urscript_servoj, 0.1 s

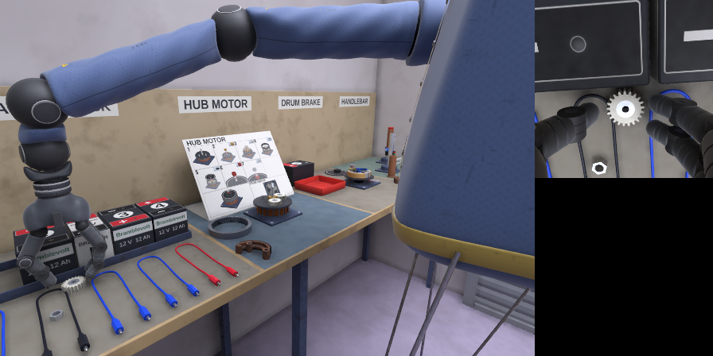R joints 96 -20 -119 60 -65 19 -76, 762 363 39, 0 1 -100, -35 -94 -1, 51, tips 0 -38 176, 15 36 178, -15 36 178. Torso joints 710. Base. Camera 89 565 386, 56 -79 -25, -82 -58 -2
servoj([1.6738, -0.3558, -2.0748, 1.0472, -1.1306, 0.3387, -1.3302])
rq_move(170)
set_thumb([0.000, -0.038, 0.176])
set_index([0.015, 0.036, 0.178])
set_middle([-0.015, 0.036, 0.178])
set_torso([0.710])
set_base([0.000, 0.000, 0.0000])

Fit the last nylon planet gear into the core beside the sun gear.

servoj([1.6384, -0.3556, -2.0639, 1.0264, -1.1442, 0.3060, -1.3519])
rq_move(182)
set_thumb([0.000, -0.033, 0.176])
set_index([0.015, 0.031, 0.178])
set_middle([-0.015, 0.032, 0.178])
set_torso([0.714])
set_base([0.000, 0.000, -0.0001])
